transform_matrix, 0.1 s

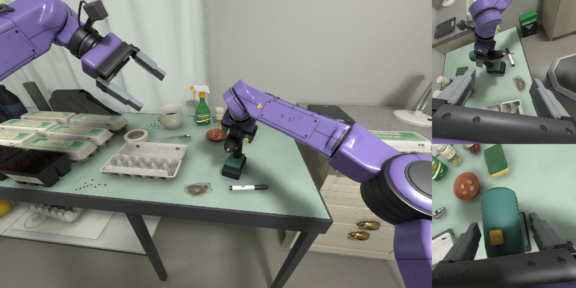R 670 -11 158, 55 -2 -84, -27 -95 -15, 84. L 528 214 359, 9 -75 -65, -86 27 -43, 94. Camera 138 10 491, 81 9 -58, 11 -99 0
right matrix: 0.792 -0.273 0.547 0.670 -0.313 -0.949 -0.021 -0.011 0.525 -0.155 -0.837 0.158; gripper: 0.084
left matrix: -0.496 -0.864 0.089 0.528 -0.602 0.269 -0.752 0.214 0.626 -0.427 -0.653 0.359; gripper: 0.094

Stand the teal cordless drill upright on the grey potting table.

right matrix: 0.792 -0.274 0.546 0.665 -0.314 -0.949 -0.020 -0.013 0.524 -0.156 -0.837 0.167
left matrix: -0.497 -0.863 0.089 0.528 -0.602 0.269 -0.752 0.214 0.625 -0.427 -0.653 0.359
